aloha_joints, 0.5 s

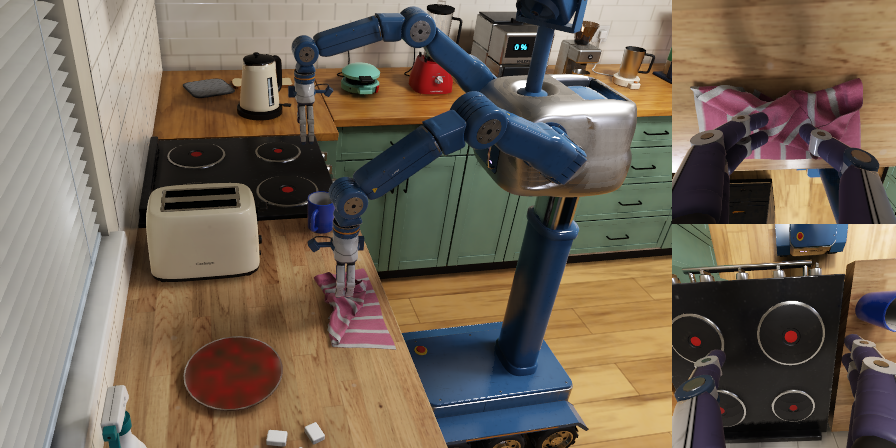R joints 135 0 60 0 -73 -90, 660 -225 202, 0 0 -100, 0 100 0, 126, tips 0 -75 146, 12 74 147, -12 74 147. L joints 125 15 66 -10 -57 78, 650 347 63, 0 0 -100, -9 -100 0, 34, tips 0 26 145, 12 -25 147, -12 -25 146. Torso joints 751. Camera 908 1398 931, -18 -82 -54, -98 19 5
[2.174, 0.256, 1.155, -0.173, -0.989, 1.358, 0.27, 0.000, 0.026, 0.145, 0.012, -0.025, 0.147, -0.012, -0.025, 0.146, 2.349, 0.000, 1.053, 0.000, -1.279, -1.571, 1.00, 0.000, -0.075, 0.146, 0.012, 0.074, 0.147, -0.012, 0.074, 0.147, 0.751]

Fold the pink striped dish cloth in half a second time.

[2.181, 0.238, 1.191, -0.160, -0.962, 0.783, 0.29, 0.000, 0.027, 0.146, 0.012, -0.026, 0.147, -0.012, -0.026, 0.147, 2.349, 0.000, 1.052, 0.000, -1.279, -1.571, 1.00, 0.000, -0.075, 0.146, 0.012, 0.074, 0.147, -0.012, 0.074, 0.147, 0.751]
